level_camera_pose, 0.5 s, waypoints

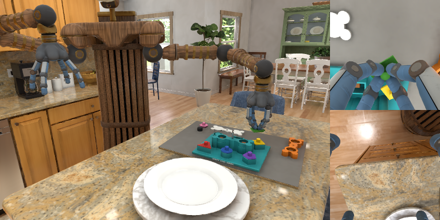R -478 190 988, 0 100 0, 100 0 -1, 195, tips 0 -110 179, 109 0 179, 0 109 179, -109 0 179. L 451 435 1062, 0 100 0, 97 0 25, 12, tips 0 17 179, 16 0 179, 0 -15 179, -16 0 178. Base. Camera 543, -1 31 95, 100 3 0
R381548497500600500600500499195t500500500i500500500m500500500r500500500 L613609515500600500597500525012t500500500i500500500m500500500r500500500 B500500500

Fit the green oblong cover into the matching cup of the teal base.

L594607511499600500598501481000t500489494i485501492m500516491r514500492
